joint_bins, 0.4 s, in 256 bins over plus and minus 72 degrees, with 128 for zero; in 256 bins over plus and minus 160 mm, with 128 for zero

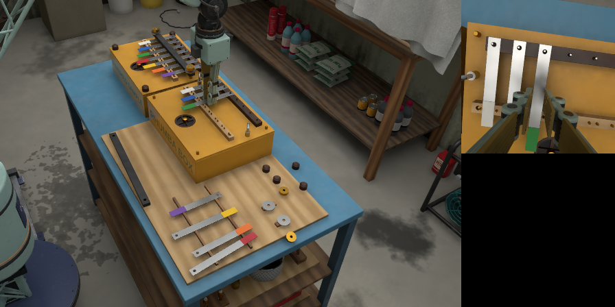R joints 7 34 93 0 53 -6, 826 -95 153, 0 0 -100, 0 -100 0, 20. Torso joints 17. Base. Camera 206 -1215 1072, 39 62 -68, 86 -51 3

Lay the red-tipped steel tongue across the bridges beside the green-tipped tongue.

128 128 128 128 129 128 50 128 128 128 128
